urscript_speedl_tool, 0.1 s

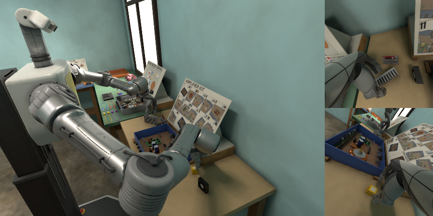R 98 622 661, 0 100 2, -12 -2 99, 27, tips 14 21 134, 16 81 135, 7 47 80, -11 43 72. L -133 599 1149, -16 95 -26, -51 -31 -80, 50, tips 13 -17 134, 26 -84 135, 7 -84 135, -11 -44 71. Base. Camera 684, -4 44 90, 100 8 0

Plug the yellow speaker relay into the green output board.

speedl(in_tool([0.001, -0.001, 0.049, -0.04, 0.02, 0.04]), a=5) # right
rq_move(189) # right
set_thumb([0.000, 0.000, 0.000]) # right
set_index([0.006, -0.013, -0.001]) # right
set_middle([0.000, 0.000, 0.000]) # right
set_ring([0.000, 0.000, 0.000]) # right
speedl(in_tool([0.000, 0.000, 0.000, 0.00, 0.00, 0.00]), a=5) # left
rq_move(131) # left
set_thumb([0.000, 0.000, 0.000]) # left
set_index([0.000, 0.000, 0.000]) # left
set_middle([0.000, 0.000, 0.000]) # left
set_ring([0.000, 0.000, 0.000]) # left
set_base([0.000, 0.000, 0.00])
